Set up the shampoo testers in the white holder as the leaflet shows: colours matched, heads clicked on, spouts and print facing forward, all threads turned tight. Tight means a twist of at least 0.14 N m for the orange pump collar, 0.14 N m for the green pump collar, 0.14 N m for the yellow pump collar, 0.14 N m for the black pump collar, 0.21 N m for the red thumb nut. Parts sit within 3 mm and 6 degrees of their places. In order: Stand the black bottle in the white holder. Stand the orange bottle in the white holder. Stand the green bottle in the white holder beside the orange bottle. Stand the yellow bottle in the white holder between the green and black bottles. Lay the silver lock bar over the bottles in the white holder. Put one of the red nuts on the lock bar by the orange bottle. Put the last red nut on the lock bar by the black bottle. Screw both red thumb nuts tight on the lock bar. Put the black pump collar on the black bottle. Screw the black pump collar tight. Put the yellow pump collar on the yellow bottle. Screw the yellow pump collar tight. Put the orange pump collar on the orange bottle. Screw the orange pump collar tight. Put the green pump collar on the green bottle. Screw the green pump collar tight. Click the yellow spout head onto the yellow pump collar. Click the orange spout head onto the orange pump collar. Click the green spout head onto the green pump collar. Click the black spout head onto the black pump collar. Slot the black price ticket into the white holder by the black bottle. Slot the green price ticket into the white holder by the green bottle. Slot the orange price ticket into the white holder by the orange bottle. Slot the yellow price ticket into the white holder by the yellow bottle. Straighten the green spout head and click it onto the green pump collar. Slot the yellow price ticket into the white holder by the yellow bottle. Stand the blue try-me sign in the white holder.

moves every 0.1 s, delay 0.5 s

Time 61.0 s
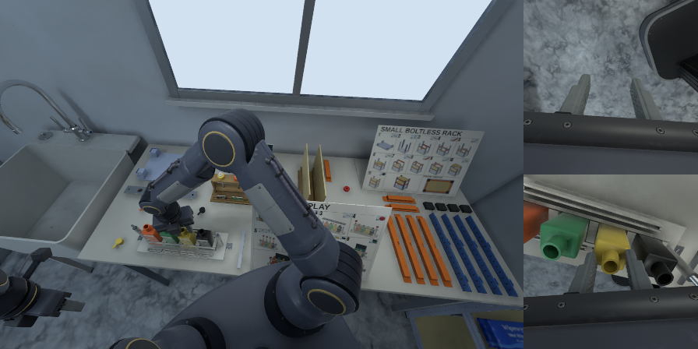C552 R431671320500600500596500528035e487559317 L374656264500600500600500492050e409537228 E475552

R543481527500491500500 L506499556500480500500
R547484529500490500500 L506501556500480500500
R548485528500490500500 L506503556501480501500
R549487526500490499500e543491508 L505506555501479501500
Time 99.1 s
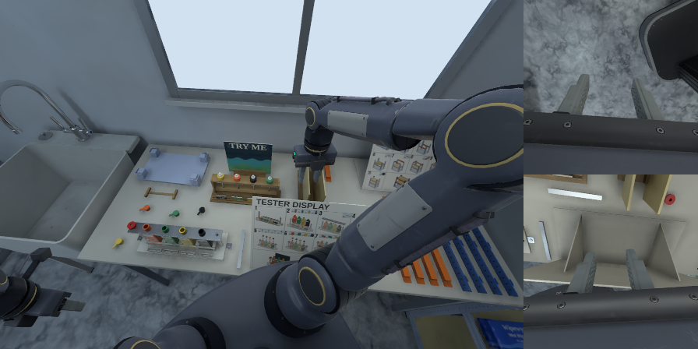C552 R541629348499599490600501504037e562533287 L374656264500600500600500491053e409536229 E475552

R540530505500519499500
R527543504500518499500
R513552501500515500500
R504554500500512500500
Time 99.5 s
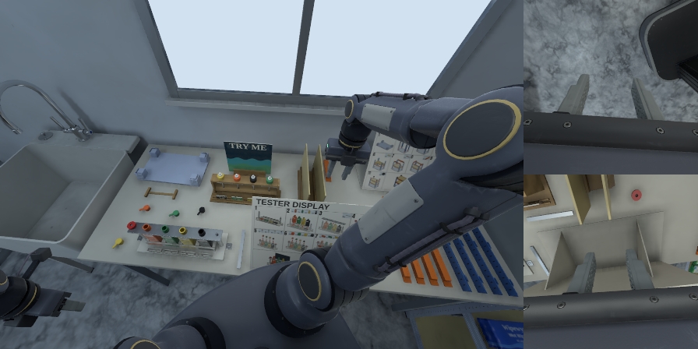C552 R565629351497599488597501477037e561534290 L374656264500600501600500491053e409536229 E475552

R500555499500511500500
R499556499500511500500
R499555499500511500500
R499554499500510500500
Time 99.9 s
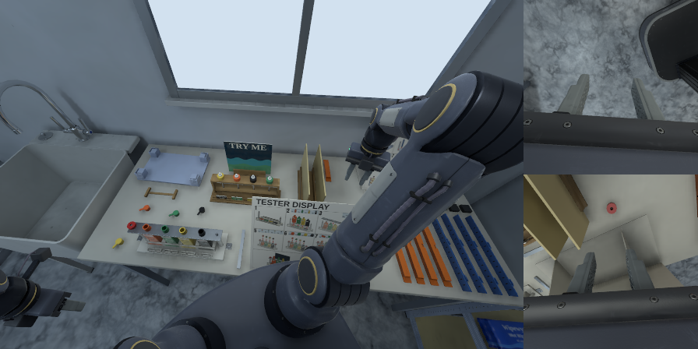C552 R579643353493599488588500452037e560538305 L374656264500600501600500491053e409536229 E475552

R500544499501508500500
R500533499501506500500
R500517499501504500500
R499505500
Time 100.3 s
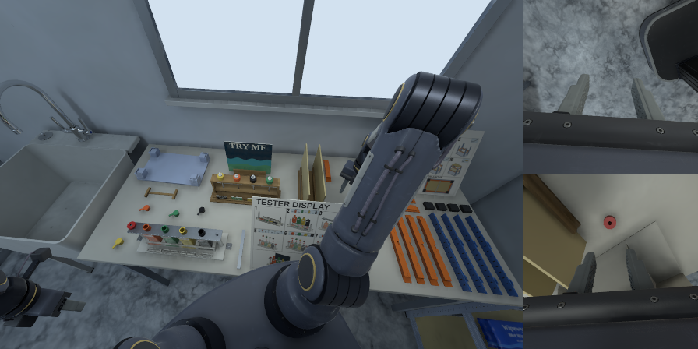C552 R579667353491599489579500438037e561548322 L374656264500600501600500491053e409536229 E475552

hold
R500499499
hold
hold
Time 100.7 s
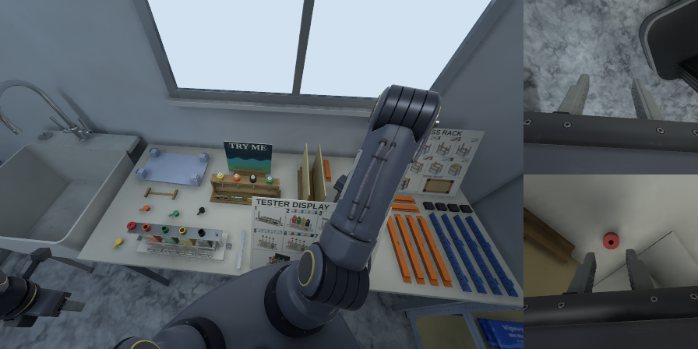C552 R579684353490599490571500430037e564557331 L374656264500600500600500491053e409536229 E475552

hold
R499499499
hold
hold
R500500499
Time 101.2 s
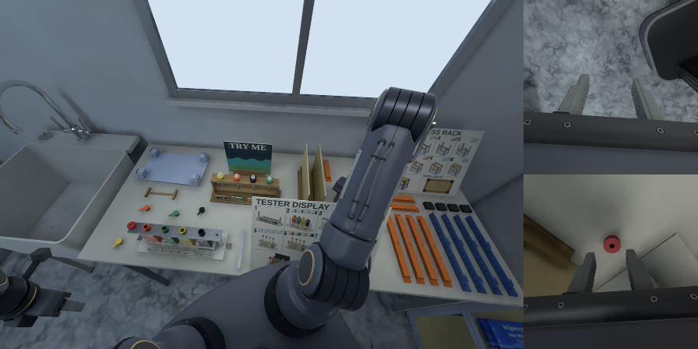C552 R579685353490599490571501429037e564557331 L374656264500600500600500491053e409536229 E475552

hold
R500503498
R499510497
R499517496
R498522495
R498523496500500500500
R498521496
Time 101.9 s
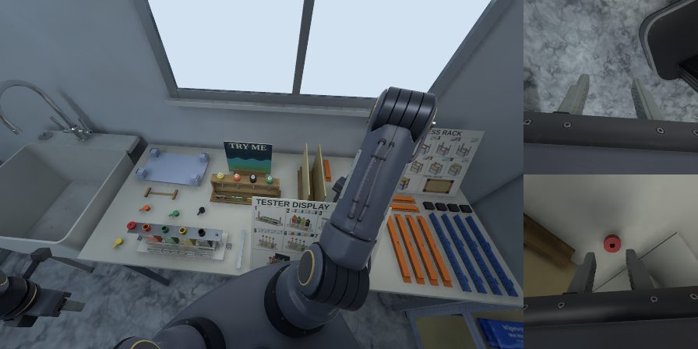C552 R579685353490599490571501429037e564557331 L374656264500600500600500491053e409536229 E475552

R498515498
R499507498
R500501499
hold
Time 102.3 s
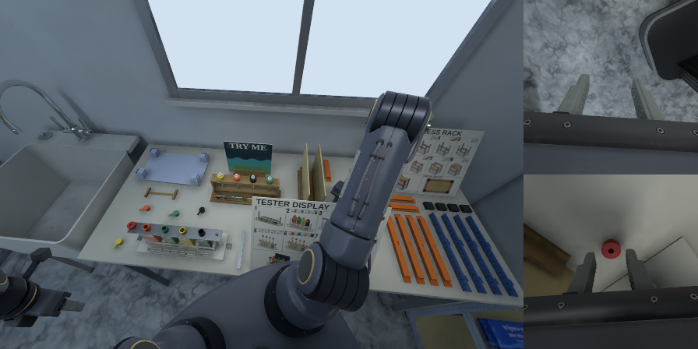C552 R578693352490599490571501429037e566563335 L374656264500600500600500491053e409536229 E475552

R500499499500500500481
hold
hold
hold
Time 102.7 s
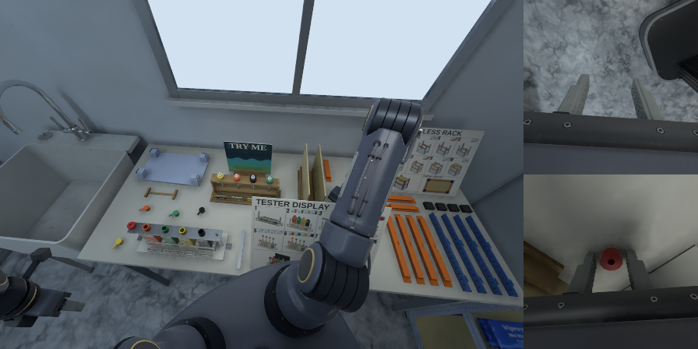C552 R578698351490599490571500429037e567566337 L374656264500600500600500491053e409536229 E475552

hold
hold
hold
R500500500500500500490
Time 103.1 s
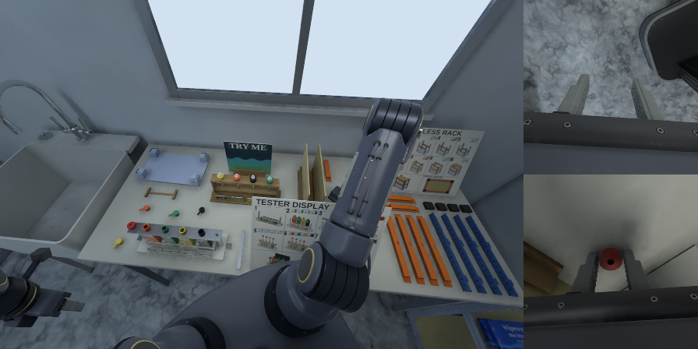C552 R578698351490599490571500429026e567566337 L374656264500600500600500491053e409536229 E475552

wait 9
R501492499
R502482500
R507466502
R511454504
R510447504
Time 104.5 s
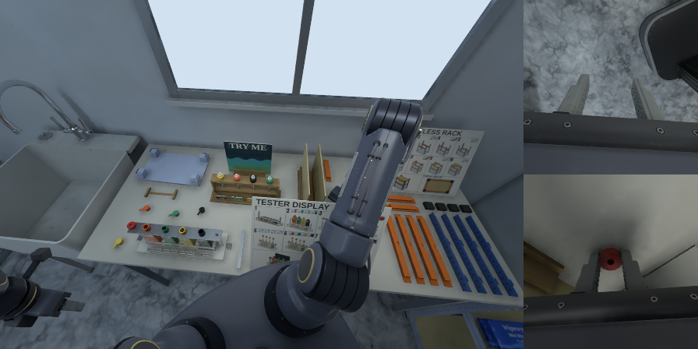C552 R578698352490599490571500429026e567566337 L374656264500600500600500491053e409536229 E475552

R506445503
R500444501
R495444499
R489447497
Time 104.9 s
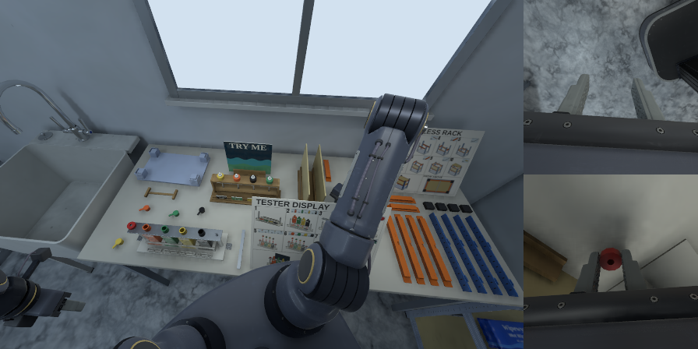C552 R580688352490599490571500429026e564557331 L374656264500600500600500491053e409536229 E475552

R486447495
R484447494
R482447494
R476452493
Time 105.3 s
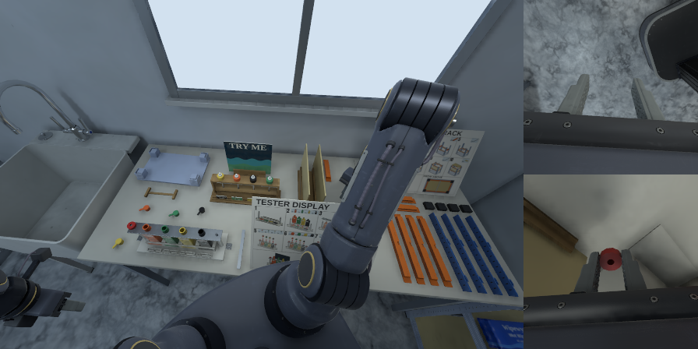C552 R581665354490599490571500429026e560544317 L374656264500600500600500491053e409536229 E475552

R468459491
R460469487
R452477485
R448487484
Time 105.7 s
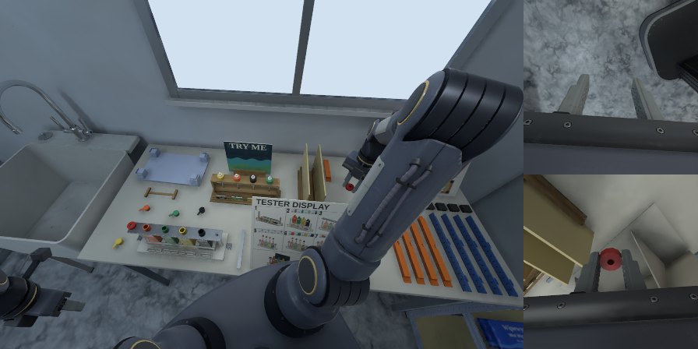C552 R575643352490599490571500429026e559535298 L374656264500600500600500491053e409536229 E475552

R447493484
R448496484
R447497484
R447497484
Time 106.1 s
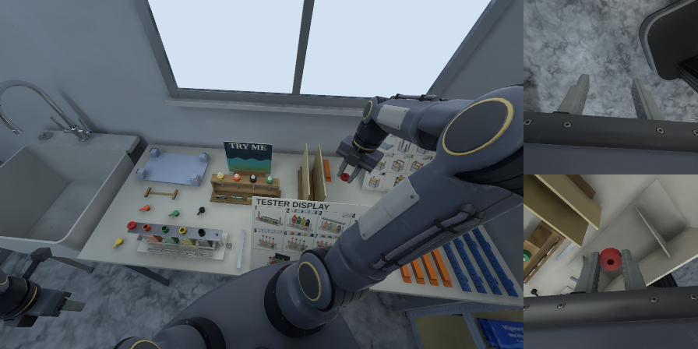C552 R561627348490599490571500429026e563533283 L374656264500600500600500491053e409536229 E475552

R446497484
R447497484
R448496484
R446496483
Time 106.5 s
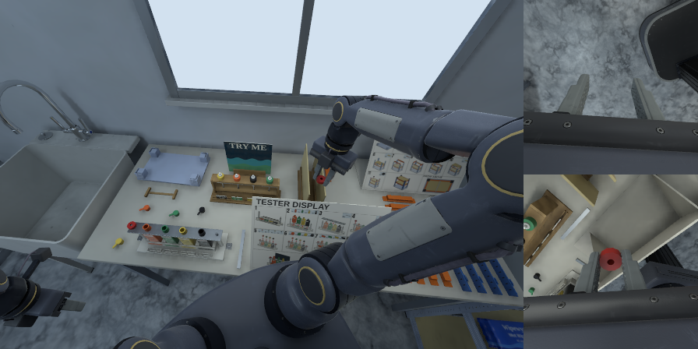C552 R536624341490599490571500429026e566534279 L374656264500600500600500491053e409536229 E475552

R448497484
R446497484
R446496484
R448496484
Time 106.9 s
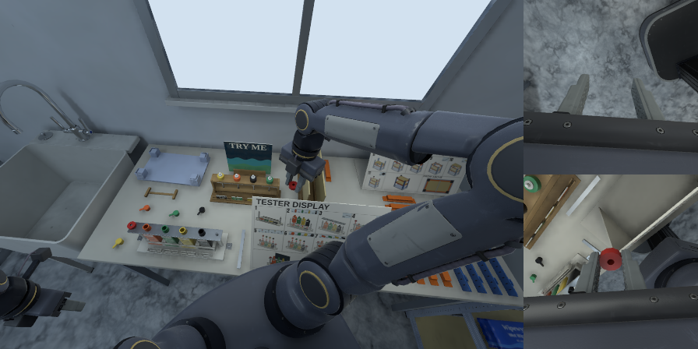C552 R517623335490599490571500429026e564534283 L374656264500600500600500491053e409536229 E475552

R448497484
R449500485
R450506485
R458520487
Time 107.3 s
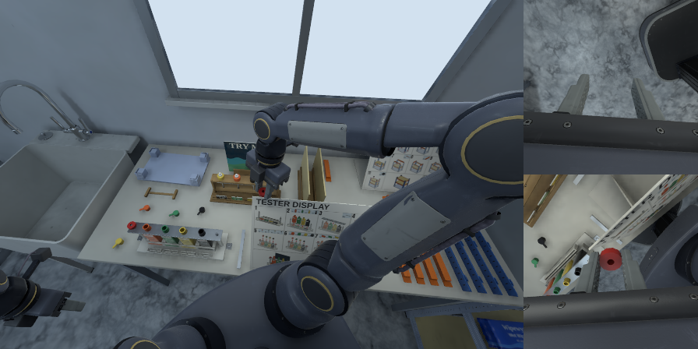C552 R494622328490599490571500429026e557533292 L374656264500600500600500491053e409536229 E475552

R467534489
R480546493
R492551497
R499554499
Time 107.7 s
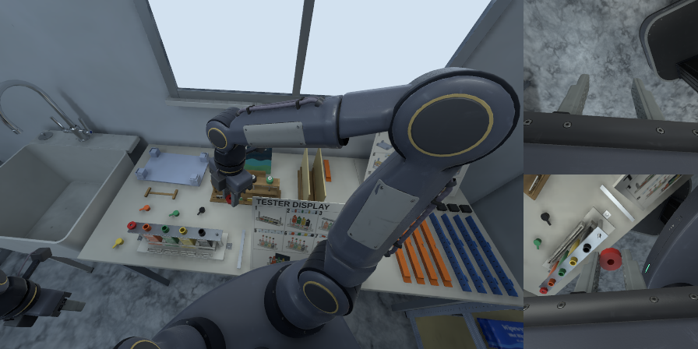C552 R472621322490599490571500429026e543533301 L374656264500600500600500491053e409536229 E475552

R502553501
R502544500
R502531500
R502515500
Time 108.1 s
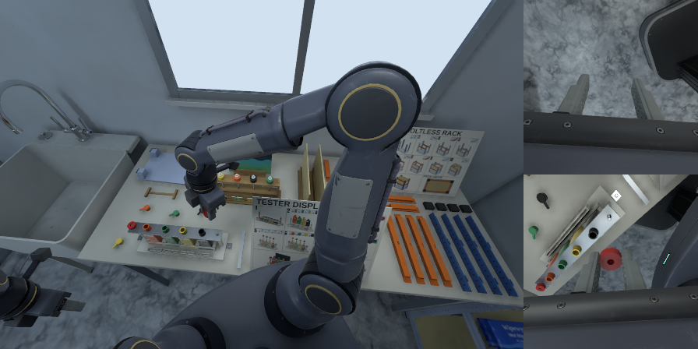C552 R460637318490599490571500429026e528536309 L374656264500600501600500491053e409536229 E475552

hold
R502500500
hold
hold
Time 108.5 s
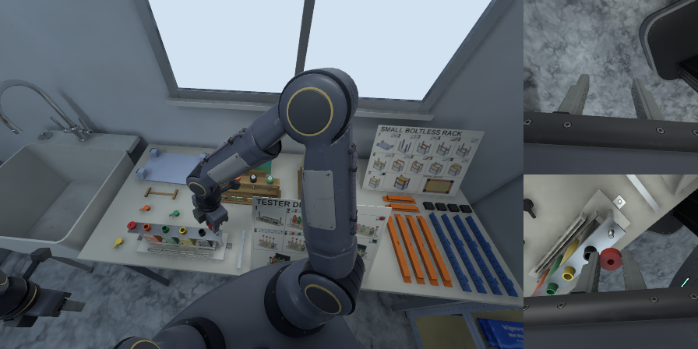C552 R459657317490599490571500429026e517541315 L374656264500600500600500491053e409536229 E475552

R501500499
R501502499499500501500
R501504499
R501505499499500501500
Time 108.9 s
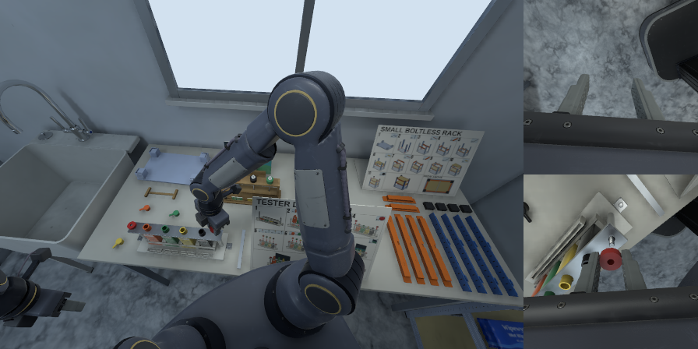C552 R460660318490599490571500429026e516542316 L374656264500600501600500491053e409536229 E475552

R501505499
R501505499
R501505500
R501505500
R501505500
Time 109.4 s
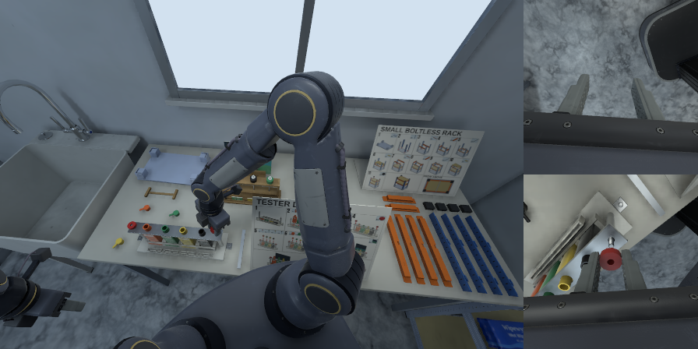C552 R460661318489599489571500429026e515543317 L374656264500600501600500491053e409536229 E475552

R502505499
R502505499
R501504499
R501504500
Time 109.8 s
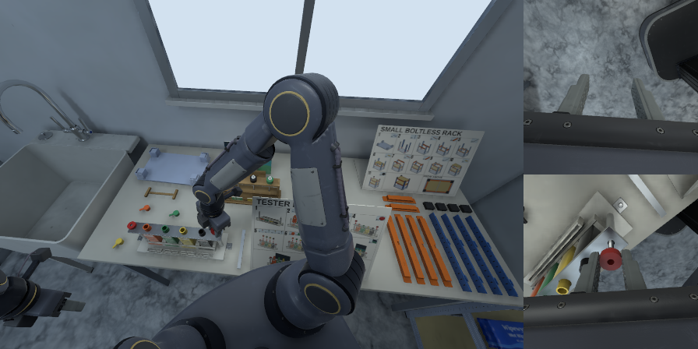C552 R459664318489599488571500429026e514544318 L374656264500600501600500491053e409536229 E475552

R501505500
R501505500
R501505500
R501504500
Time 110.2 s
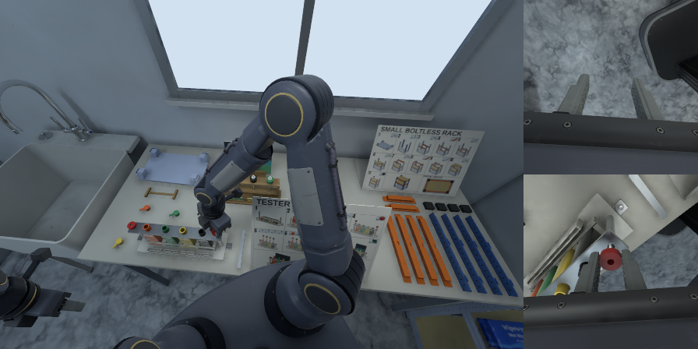C552 R460666317489599488571500429026e512545319 L374656264500600501600500491053e409536229 E475552

R501503500
R501499500
hold
hold
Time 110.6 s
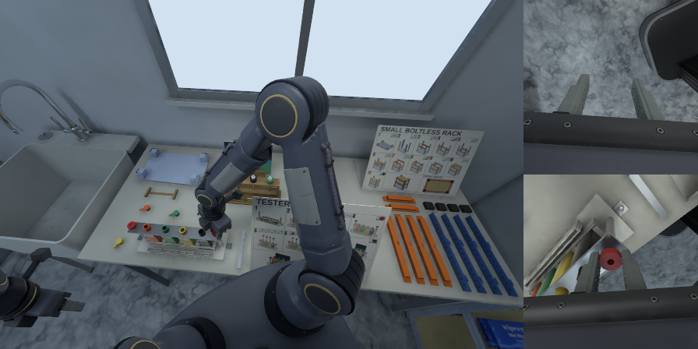C552 R460668318489599488571500429026e511546320 L374656264500600501600500491053e409536229 E475552

hold
hold
hold
R500499500 L502499504500492500492
L503499510500482500500
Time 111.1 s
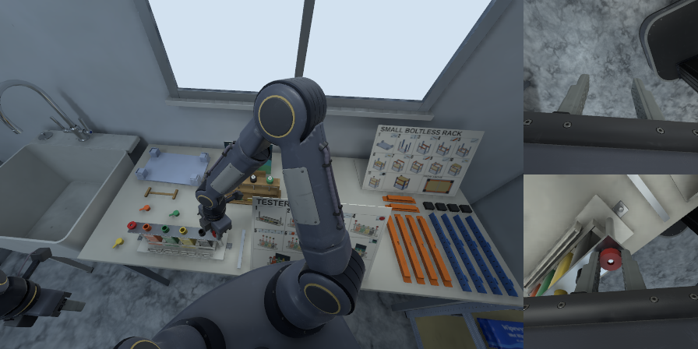C552 R460668317489599488571500429025e511546320 L374656264500600501600500491053e409536229 E475552

L504500517500472500500
L505500521500464500500
L505500523500460500500
L505500523500459500500
L505499523500460500500
L506499523500459500500
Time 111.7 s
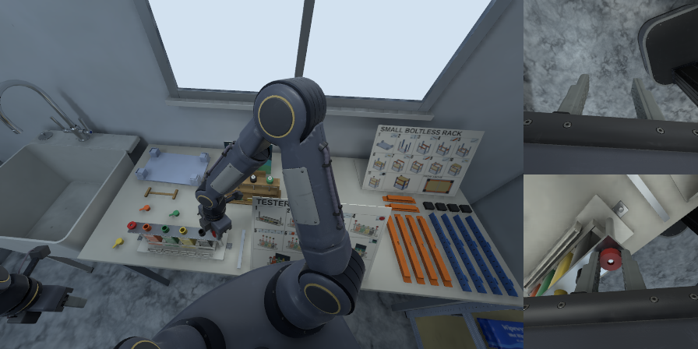C552 R460669317489599488571500429025e511546320 L375656267500600500600500509053e408537232 E475552

L505499523500459501500
L505500523501459501500
L505500523501459500500
L506500523501459500500
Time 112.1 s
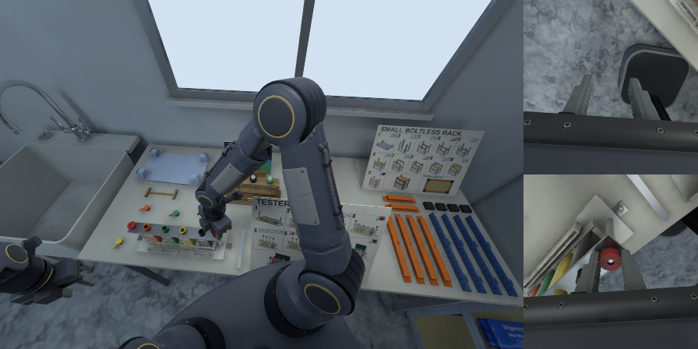C552 R460669317489599488571500429025e511546320 L376656277500600500579500561045e408537238 E475552

L506500524500459500500
L505500523500459500500
L505499523500459500500
L505499523501459500500
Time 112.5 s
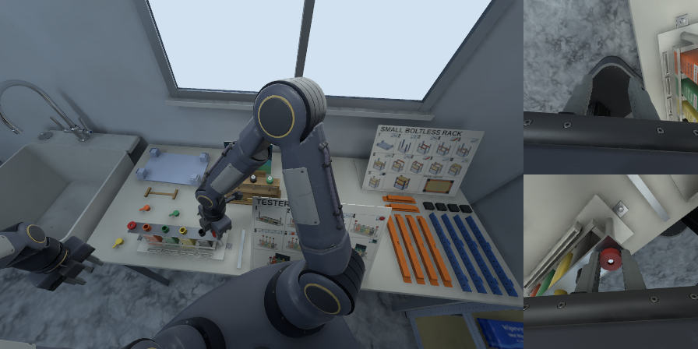C552 R460668317489599488571500429025e511546319 L378656287499600500531500595045e409538246 E475552

L506500523501460500500
L505500523501459500500
L505499524500459500500
L505499523500460500500
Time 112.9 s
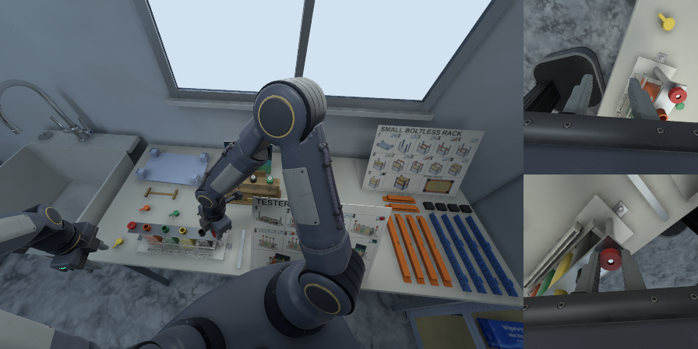C552 R460668317489599488571500429025e511546319 L380657296499600500472500596045e412539256 E475552

L506500523500459500500
L505500523501459500500
L505500523501460500500
L504499523500461500500
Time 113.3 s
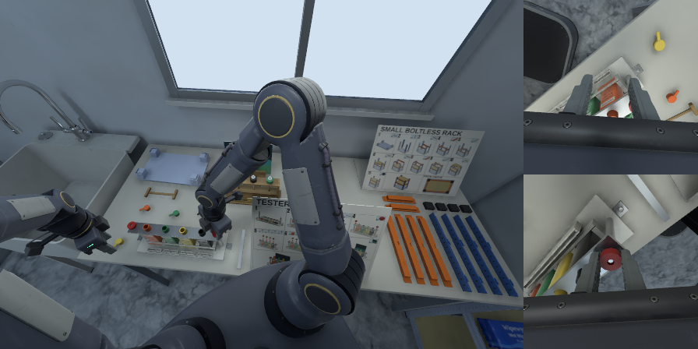C552 R460668317489599488571500429025e511546319 L382657308500600500419500558045e417541266 E475552

L504499518500468500500
L503500513500477501500
L502500506500487501500
hold
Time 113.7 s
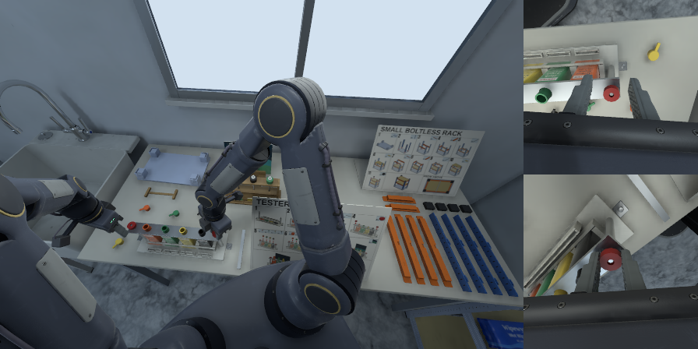C552 R460668317489599488571500429025e511546319 L383657317500600500400500510045e424545277 E475552

hold
hold
hold
L500510500
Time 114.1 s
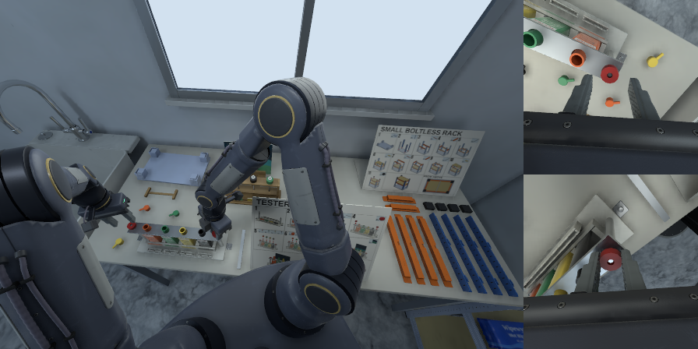C552 R460668317489599488571500429025e511546319 L385657324500600500405499468045e429548283 E475552

L500521500
L500527500
L500524499501500500500
L501515499
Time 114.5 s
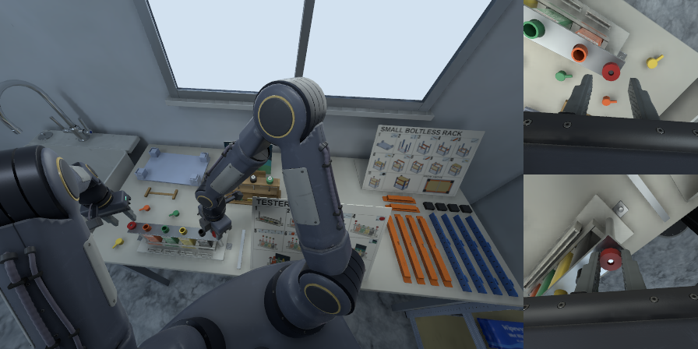C552 R460668317489599488571500429025e511546319 L385657324500600500406499467045e429548283 E475552

hold
hold
hold
hold
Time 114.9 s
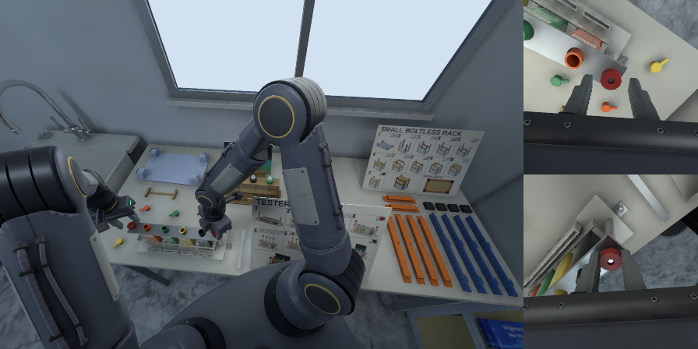C552 R460668317489599488571500429025e511546319 L384667324500600500406500467045e426552287 E475552

hold
L501499500
hold
L501499500
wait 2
R500499500500500500513
hold
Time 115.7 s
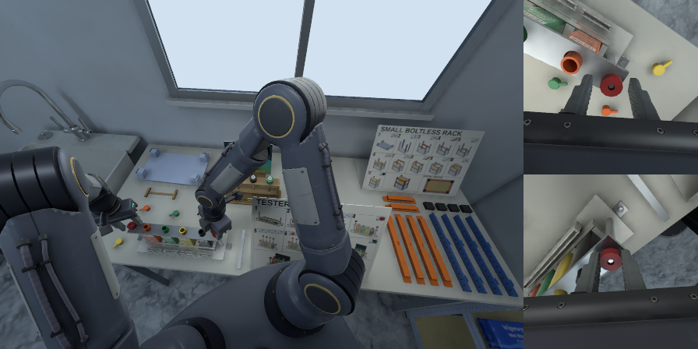C552 R460668317489599488571500429025e511546319 L385668324500600500406500467045e426553288 E475552

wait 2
R501500499
hold
R502499499501487500500
R502498500503464498500
R502499500505447497500
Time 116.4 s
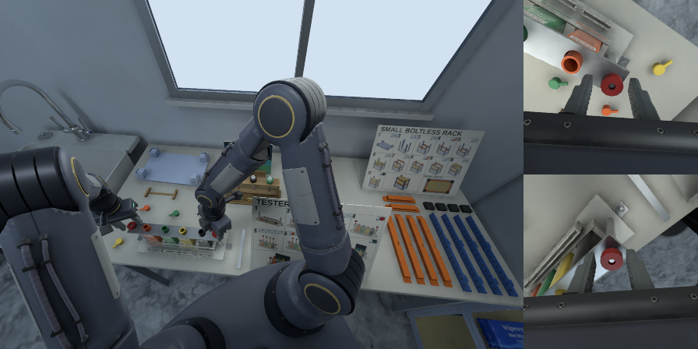C552 R460668317489599488571500429038e511546319 L385668324500600500406500467045e426553288 E475552

R501500500506441498500
R501500500506441500500
R501500500506442501500e501507510
R501500499506441502500
R501500499504441502500
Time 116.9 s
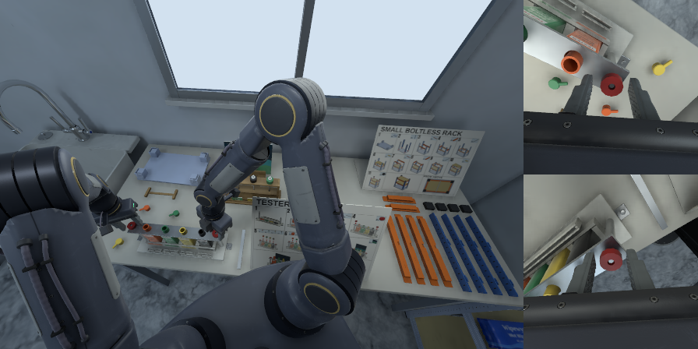C552 R460668317496599489594500467038e510548322 L385668324500600500406500467045e426553288 E475552

R501500499502441502500
R501500500501441501500
R501499500500442501500e510513518
R500499499500441500500
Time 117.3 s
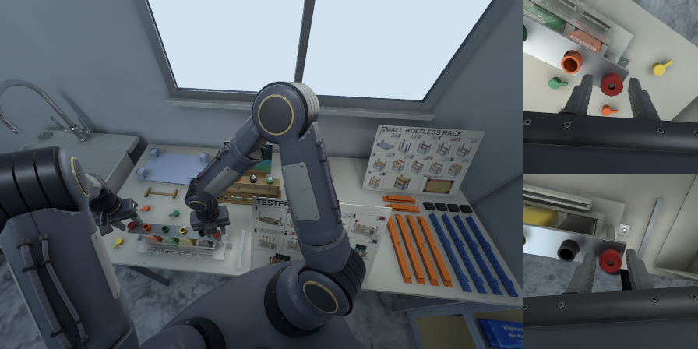C552 R460668318501600496591500541038e510551325 L385668324500600500406500467045e426553288 E475552

R501500499500441500500
R501500499500441500500
R501500499500440500500e509516516
R500499499500439500500
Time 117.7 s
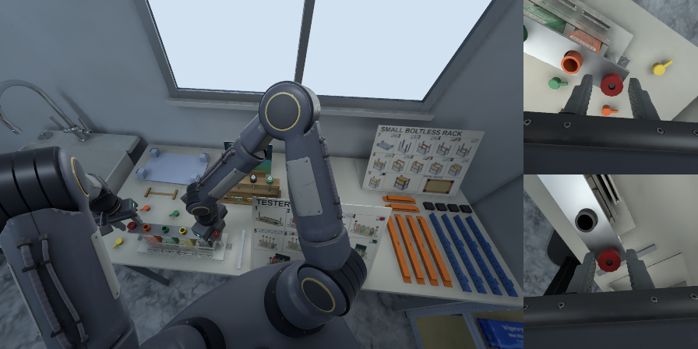C552 R460669318500600500518500598038e514555331 L385668324500600500406500467045e426553288 E475552

R501500499500441500500
R501499499500440500500
R501500499500441500500e507516513
R500500499500440500500
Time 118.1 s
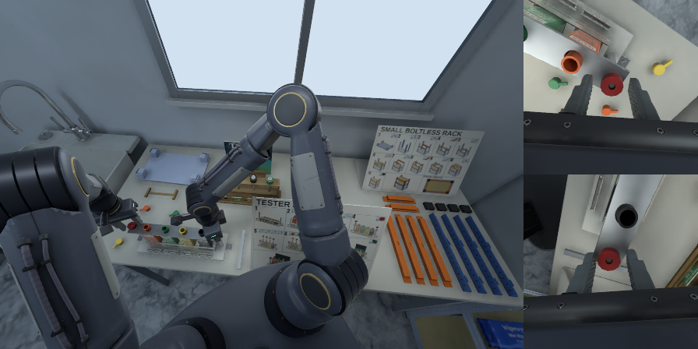C552 R460669318500600500445500584038e517560338 L385668324500600500406500467045e426553288 E475552

R500500499499441500500
R500499499499440500500
R501499500500440501500e506516510
R501500500500440501500
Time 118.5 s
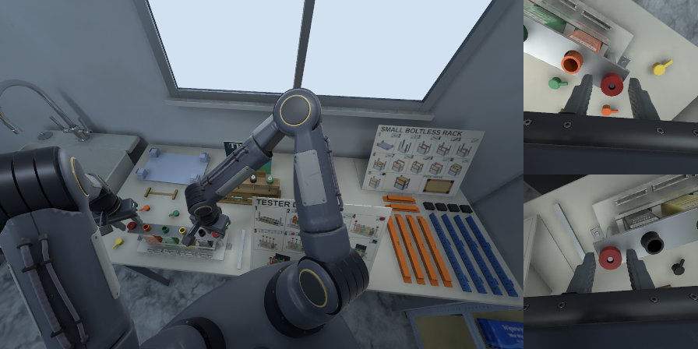C552 R460668318500600500400500501038e520566343 L385668324500600500406500467045e426553288 E475552

R501500499500439500500
R500500499500440500500e503515508
R500499499500453500500
R501499499500477500500
